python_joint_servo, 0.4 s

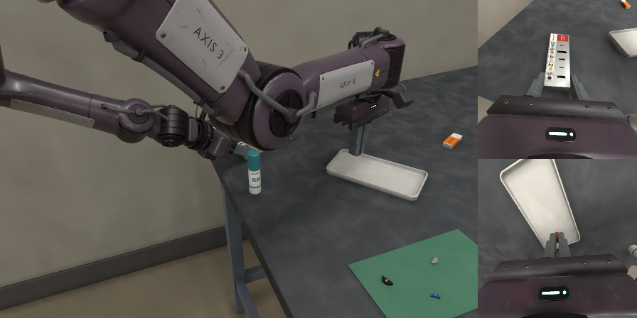R joints 31 19 26 52 -40 -87 138, 551 -472 57, 0 0 -100, -77 64 0, 5. L joints 39 -9 -83 42 5 -17 52, 574 -214 19, 63 -53 -57, -64 -77 0, 50. Torso joints 832. Camera -137 -425 478, 79 25 -55, 26 -96 -6
right.servo_j([0.544, 0.333, 0.446, 0.909, -0.691, -1.523, 2.403])
right.gripper.move(0.005)
left.servo_j([0.683, -0.150, -1.440, 0.732, 0.084, -0.301, 0.901])
left.gripper.move(0.050)
torso.move(0.832)

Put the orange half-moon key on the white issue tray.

right.servo_j([0.554, 0.426, 0.436, 0.778, -0.689, -1.419, 2.353])
right.gripper.move(0.000)
left.servo_j([0.683, -0.149, -1.442, 0.733, 0.083, -0.304, 0.899])
left.gripper.move(0.040)
